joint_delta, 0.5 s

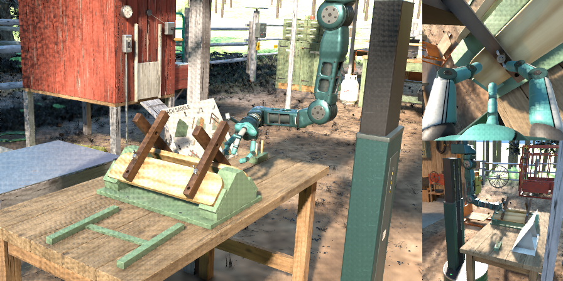R joints 2 -3 90 83 -100 73, 341 202 147, 3 71 -71, 26 -69 -68, 49, tips 0 -31 152, 31 18 153, -27 15 152. Torso joints 799. Base. Camera -481 1747 641, 50 -83 -25, -85 -52 4

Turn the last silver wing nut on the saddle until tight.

R449482566510545555496t500500500i495498499m500500499 B500500500
